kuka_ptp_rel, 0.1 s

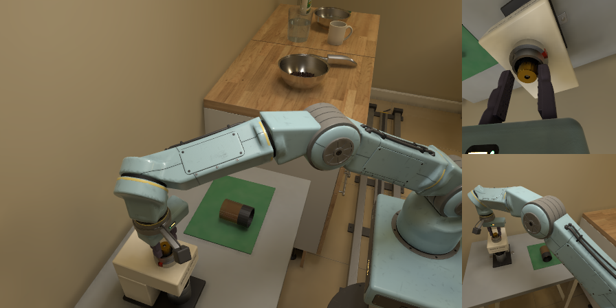R joints -32 55 6 47 -33 93 23, 621 381 204, 0 0 -100, 25 97 0, 33. Torso joints 513. Base. Camera 340 717 813, 27 -71 -65, -94 -35 0

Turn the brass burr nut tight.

PTP_REL {A1 0.81, A2 -0.65, A3 2.18, A4 1.42, A5 -1.49, A6 -0.72, A7 -10.88}
SET_torso({t1 -1.0})
